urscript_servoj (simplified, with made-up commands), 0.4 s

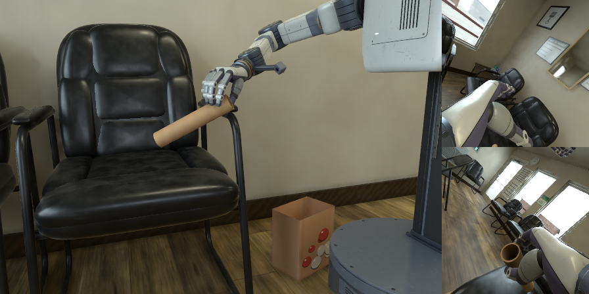R joints 68 75 -95 128 -3 -16 72, 493 -177 669, 44 29 -85, 61 60 53, 37, tips 16 19 124, 22 70 126, 4 72 125, -13 67 122, -27 67 109. L joints 81 14 -12 79 76 -80 64, 613 56 1146, -15 -96 -22, -99 16 -5, 96, tips 15 12 123, 21 -106 124, 4 -106 125, -13 -107 122, -28 -104 102. Torso joints 420. Camera 739 632 743, -28 -94 -21, -96 29 -3
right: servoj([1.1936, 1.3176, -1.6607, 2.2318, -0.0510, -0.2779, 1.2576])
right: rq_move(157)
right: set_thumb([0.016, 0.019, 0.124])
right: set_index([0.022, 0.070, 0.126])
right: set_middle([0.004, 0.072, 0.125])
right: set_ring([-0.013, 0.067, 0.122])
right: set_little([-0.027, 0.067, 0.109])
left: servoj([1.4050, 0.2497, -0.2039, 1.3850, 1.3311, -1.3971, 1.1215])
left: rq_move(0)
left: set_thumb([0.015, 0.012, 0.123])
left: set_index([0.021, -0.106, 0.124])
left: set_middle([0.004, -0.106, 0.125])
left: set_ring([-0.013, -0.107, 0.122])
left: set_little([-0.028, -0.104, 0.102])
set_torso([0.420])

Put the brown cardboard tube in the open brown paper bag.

right: servoj([1.3696, 1.5000, -1.8583, 2.2448, -0.1578, 0.2065, 1.3337])
right: rq_move(197)
right: set_thumb([0.016, 0.039, 0.120])
right: set_index([0.021, 0.060, 0.123])
right: set_middle([0.004, 0.066, 0.123])
right: set_ring([-0.012, 0.065, 0.121])
